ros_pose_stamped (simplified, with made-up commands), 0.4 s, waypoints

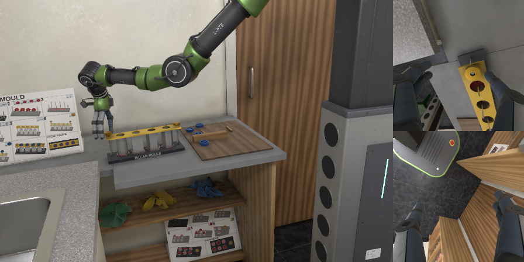R 179 -159 904, 26 16 -95, 72 62 30, 126, tips 0 -75 146, 12 74 147, -12 74 147. L 400 757 992, -15 4 -99, 95 -28 -16, 100, tips 0 59 145, 12 -58 147, -12 -58 147. Base. Camera -814 583 1384, 93 -14 -33, -17 -98 -6
right_pose: {position: {x: 0.1792, y: -0.1587, z: 0.9042}, orientation: {x: 0.416, y: 0.896, z: 0.130, w: 0.086}}
right_gripper: {position: 0.1261}
right_thumb: {thumb_x: 0.0000, thumb_y: -0.0749, thumb_z: 0.1456}
right_index: {index_x: 0.0115, index_y: 0.0737, index_z: 0.1467}
right_middle: {middle_x: -0.0115, middle_y: 0.0737, middle_z: 0.1467}
left_pose: {position: {x: 0.3999, y: 0.7569, z: 0.9917}, orientation: {x: -0.797, y: -0.598, z: 0.047, w: 0.062}}
left_gripper: {position: 0.0996}
left_thumb: {thumb_x: 0.0000, thumb_y: 0.0590, thumb_z: 0.1455}
left_index: {index_x: 0.0115, index_y: -0.0577, index_z: 0.1467}
left_middle: {middle_x: -0.0115, middle_y: -0.0576, middle_z: 0.1470}
base: {forward: 0.0000, left: 0.0000, turn_left: 0.000}

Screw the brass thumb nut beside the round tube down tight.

right_pose: {position: {x: 0.1791, y: -0.1586, z: 0.9043}, orientation: {x: 0.416, y: 0.896, z: 0.130, w: 0.086}}
right_thumb: {thumb_x: 0.0000, thumb_y: -0.0748, thumb_z: 0.1456}
right_index: {index_x: 0.0115, index_y: 0.0736, index_z: 0.1468}
right_middle: {middle_x: -0.0115, middle_y: 0.0736, middle_z: 0.1468}
left_pose: {position: {x: 0.3915, y: 0.7585, z: 0.9929}, orientation: {x: -0.788, y: -0.609, z: 0.054, w: 0.072}}
left_gripper: {position: 0.1001}
left_thumb: {thumb_x: 0.0000, thumb_y: 0.0593, thumb_z: 0.1454}
left_index: {index_x: 0.0115, index_y: -0.0581, index_z: 0.1467}
left_middle: {middle_x: -0.0115, middle_y: -0.0580, middle_z: 0.1470}
base: {forward: 0.0001, left: 0.0002, turn_left: 0.000}
